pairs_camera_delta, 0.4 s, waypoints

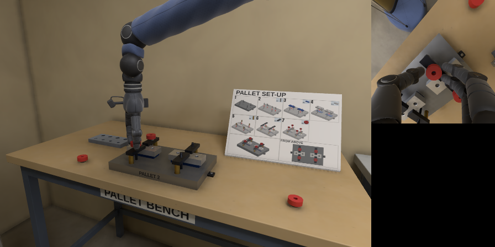R -180 63 813, -1 97 26, -32 -25 92, 39, tips 0 -31 176, 15 30 178, -15 31 178. Base. Camera 1239, 1 -97 -26

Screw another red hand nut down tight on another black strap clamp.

position x=+2 y=+0 z=+1 rotation rx=+0.9 ry=-42.3 rz=-11.6 grip=+1 thumb thumb_x=+0 thumb_y=+0 thumb_z=+0 index index_x=+0 index_y=+0 index_z=+0 middle middle_x=+0 middle_y=+0 middle_z=+0 | base forward=+0 left=+0 turn_left=+0.0
